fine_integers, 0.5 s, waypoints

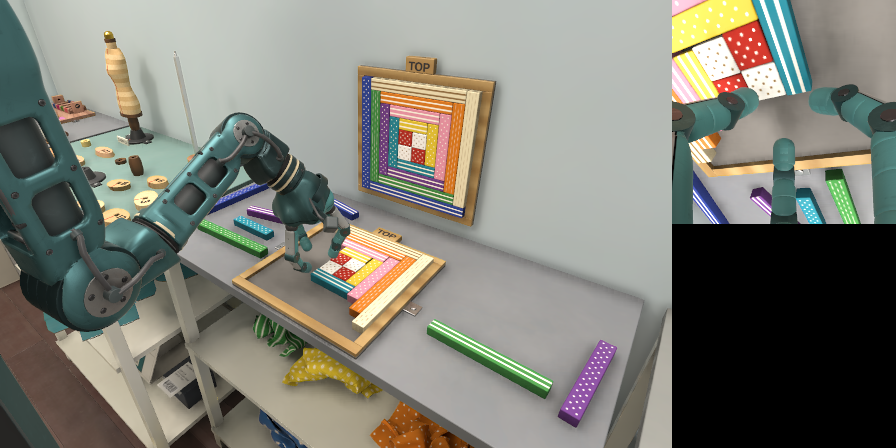R 395 154 51, 15 8 -98, -92 36 -12, 43, tips 0 -30 153, 26 15 153, -26 15 153. Base. Camera 215 -421 472, 31 80 -52, 93 -38 -3
39536,15364,5149,-16816,24460,-336,4348,0,-3026,15276,2588,1494,15267,-2596,1499,15255,0,0,0

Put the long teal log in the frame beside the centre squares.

34793,28339,5135,-23815,19566,-364,4369,0,-3029,15267,2651,1473,15262,-2639,1493,15264,5,-1,0
